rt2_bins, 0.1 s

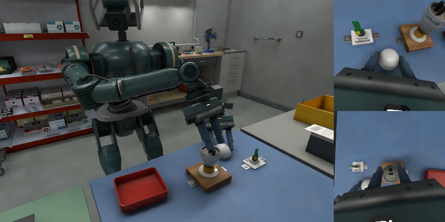R 631 35 133, 52 9 -85, 17 -98 1, 39. L 557 155 30, 65 -30 -70, -42 -91 0, 54. Base. Camera 964 -322 431, -79 47 -39, 52 86 0

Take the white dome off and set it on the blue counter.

0 129 128 125 128 128 128 173 128 128 128 128 128 128 81 128 128 128
